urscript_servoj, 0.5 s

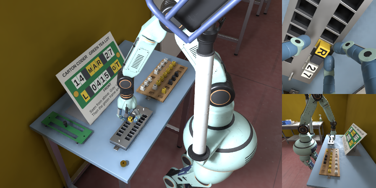R joints -36 23 127 -8 26 30, 291 230 41, -2 1 -100, 98 22 -2, 31, tips 0 -40 146, 14 8 147, -13 8 146. Torso joints 283. Base. Camera -329 809 1049, 48 -52 -71, -74 -68 0
servoj([-0.6287, 0.3928, 2.2087, -0.1418, 0.4491, 0.5308])
rq_move(199)
set_thumb([0.000, -0.040, 0.146])
set_index([0.014, 0.008, 0.147])
set_middle([-0.013, 0.008, 0.146])
set_torso([0.283])
set_base([0.000, 0.000, 0.0000])

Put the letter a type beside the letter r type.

servoj([-0.5369, 0.2754, 2.2393, -0.1032, 0.5287, 0.4005])
set_thumb([0.000, -0.041, 0.146])
set_index([0.013, 0.008, 0.146])
